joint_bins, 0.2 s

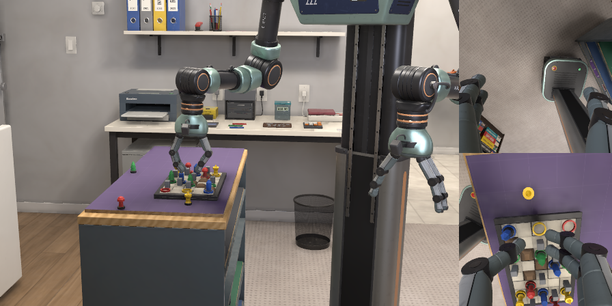R joints -15 14 109 12 -92 59, 340 -306 97, 3 -3 -100, 58 -81 4, 26, tips 0 -22 145, 12 21 147, -12 21 147. L joints -21 19 119 18 -96 99, 302 300 128, 0 0 -100, 0 -100 0, 126, tips 0 75 145, 12 -74 147, -12 -74 147. Torso joints 945. Base. Camera 1390 787 464, -73 -66 -21, -67 74 1

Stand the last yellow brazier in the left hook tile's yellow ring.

147 104 104 106 132 119 52 128 128 128 128 128 128 128 128 128 128 127 129 127 128 128 255 128 128 128 128 128 128 128 128 128 128 128 128 128
